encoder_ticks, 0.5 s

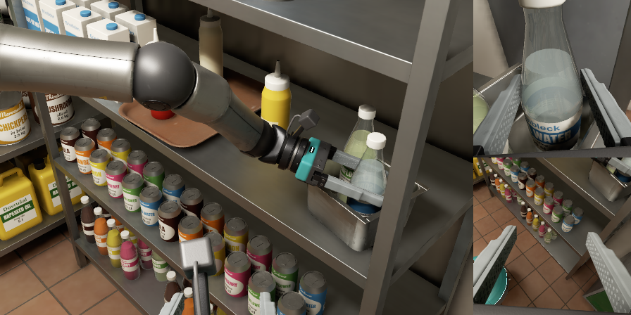R joints 39 44 -20 104 -76 88 -50, 399 -98 244, 2 82 -58, 100 0 3, 80. L joints 88 -5 141 69 161 68 -135, 652 247 122, 93 -29 -24, -30 -95 2, 64. Torso joints 417. Camera 421 -452 693, -1 81 -59, 100 1 0
2489,2551,1821,3231,1179,3045,1484,80,3053,1997,3654,2830,3879,2825,513,64,417

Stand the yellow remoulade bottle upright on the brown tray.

2491,2551,1822,3231,1180,3047,1486,80,3197,1958,3642,3047,3825,2903,527,64,415
